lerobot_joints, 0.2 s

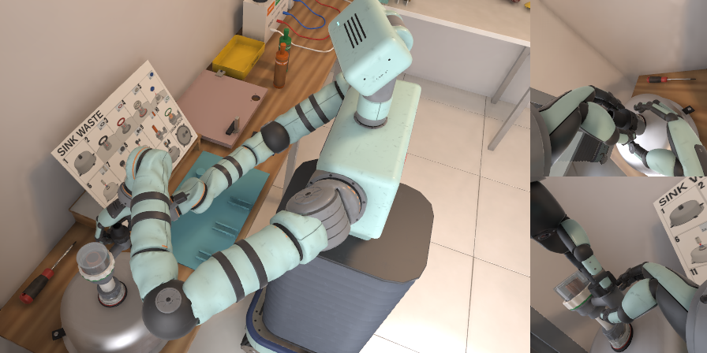R joints 57 -14 -57 58 -20 -23 155, 461 341 1003, 0 99 -14, 100 0 0, 47, tips 13 9 104, 18 70 105, 4 69 105. L joints 61 75 -49 121 106 -137 159, 460 342 1042, 0 0 -100, -56 -83 0, 36, tips 13 -14 104, 20 -62 106, 6 -63 105. Torso joints 285. Base. Camera 30 681 1839, 19 -61 -77, -93 -37 6
{"right_j1.pos": 57.5, "right_j2.pos": -14.3, "right_j3.pos": -56.6, "right_j4.pos": 58.0, "right_j5.pos": -20.5, "right_j6.pos": -23.5, "right_j7.pos": 155.0, "right_grip.pos": 59, "right_thumb_x.pos": 12.7, "right_thumb_y.pos": 9.4, "right_thumb_z.pos": 104.5, "right_index_x.pos": 17.5, "right_index_y.pos": 69.5, "right_index_z.pos": 105.3, "right_middle_x.pos": 3.7, "right_middle_y.pos": 69.4, "right_middle_z.pos": 105.4, "left_j1.pos": 60.6, "left_j2.pos": 75.2, "left_j3.pos": -49.0, "left_j4.pos": 120.5, "left_j5.pos": 106.5, "left_j6.pos": -137.2, "left_j7.pos": 159.0, "left_grip.pos": 44, "left_thumb_x.pos": 13.1, "left_thumb_y.pos": -14.1, "left_thumb_z.pos": 104.5, "left_index_x.pos": 20.0, "left_index_y.pos": -62.2, "left_index_z.pos": 105.5, "left_middle_x.pos": 5.7, "left_middle_y.pos": -62.8, "left_middle_z.pos": 105.4, "t1.pos": 285.2, "forward.pos": 0.0, "left.pos": 0.0, "turn_left.pos": 0.0}

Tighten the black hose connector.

{"right_j1.pos": 57.3, "right_j2.pos": -14.5, "right_j3.pos": -56.5, "right_j4.pos": 57.7, "right_j5.pos": -20.9, "right_j6.pos": -23.3, "right_j7.pos": 155.1, "right_grip.pos": 59, "right_thumb_x.pos": 12.8, "right_thumb_y.pos": 8.5, "right_thumb_z.pos": 104.7, "right_index_x.pos": 17.5, "right_index_y.pos": 69.7, "right_index_z.pos": 105.3, "right_middle_x.pos": 3.7, "right_middle_y.pos": 69.6, "right_middle_z.pos": 105.4, "left_j1.pos": 51.1, "left_j2.pos": 75.1, "left_j3.pos": -38.4, "left_j4.pos": 122.9, "left_j5.pos": 97.5, "left_j6.pos": -129.7, "left_j7.pos": 140.8, "left_grip.pos": 26, "left_thumb_x.pos": 13.9, "left_thumb_y.pos": -24.9, "left_thumb_z.pos": 102.8, "left_index_x.pos": 19.0, "left_index_y.pos": -56.2, "left_index_z.pos": 104.5, "left_middle_x.pos": 5.7, "left_middle_y.pos": -55.8, "left_middle_z.pos": 104.4, "t1.pos": 286.1, "forward.pos": 0.0, "left.pos": 0.0, "turn_left.pos": 0.0}
